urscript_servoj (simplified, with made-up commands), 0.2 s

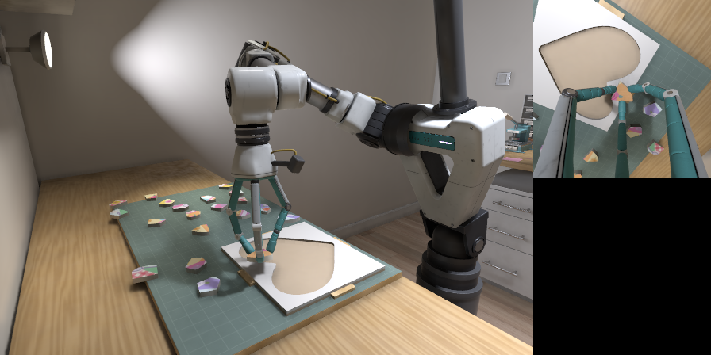R joints 137 25 -107 111 116 -74 74, 580 7 866, 0 7 -100, 100 9 1, 26, tips 0 -19 199, 17 10 199, -17 10 199. Torso joints 156. Base. Camera 794 505 1169, -40 -87 -28, -90 43 -3
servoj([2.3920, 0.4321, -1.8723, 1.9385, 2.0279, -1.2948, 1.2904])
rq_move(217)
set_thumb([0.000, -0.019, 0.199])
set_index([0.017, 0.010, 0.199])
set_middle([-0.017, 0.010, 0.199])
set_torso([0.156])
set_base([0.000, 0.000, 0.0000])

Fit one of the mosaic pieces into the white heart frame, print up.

servoj([2.3803, 0.3182, -1.8552, 1.9345, 2.0307, -1.2267, 1.4389])
rq_move(239)
set_thumb([0.000, -0.013, 0.197])
set_index([0.007, 0.004, 0.195])
set_middle([-0.007, 0.004, 0.196])
set_torso([0.157])
